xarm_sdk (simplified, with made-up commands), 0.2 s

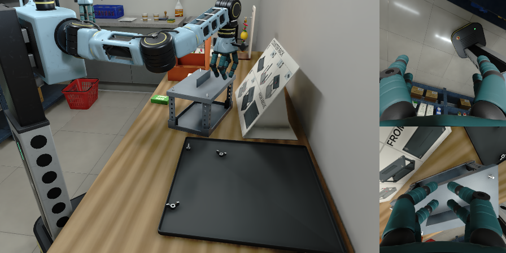R 480 -477 1067, 0 0 -100, -100 -4 0, 15, tips 19 -16 131, 19 16 131, -19 16 131, -19 -16 131. L 313 271 1173, 0 0 -100, -48 -88 0, 112, tips 19 66 131, 19 -66 131, -19 -66 131, -19 66 131. Base. Camera -274 -1149 1404, 57 66 -49, 75 -66 0
right.set_servo_cartesian([479.6, -477.2, 1066.6, -179.9, -0.1, -87.5])
right.set_gripper_position(117)
right.move_thumb(18.8, -16.0, 131.2)
right.move_index(18.6, 15.6, 131.1)
right.move_middle(-18.6, 15.8, 131.1)
right.move_ring(-18.6, -15.7, 130.8)
left.set_servo_cartesian([312.7, 271.2, 1172.7, -180.0, 0.1, -28.9])
left.set_gripper_position(850)
left.move_thumb(18.6, 66.1, 131.0)
left.move_index(18.6, -66.1, 131.0)
left.move_middle(-18.6, -66.1, 131.0)
left.move_ring(-18.6, 66.1, 131.0)
base.move(0.0, 0.0, 0.0)

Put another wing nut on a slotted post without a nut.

right.set_servo_cartesian([478.8, -477.2, 1067.0, -179.9, 0.0, -87.5])
right.set_gripper_position(119)
right.move_thumb(19.6, -15.4, 130.4)
right.move_index(18.6, 15.5, 130.9)
right.move_middle(-18.6, 15.0, 131.1)
right.move_ring(-18.6, -15.8, 130.8)
left.set_servo_cartesian([311.8, 271.3, 1173.0, -180.0, 0.0, -28.9])
base.move(7.3, 16.0, -3.6)
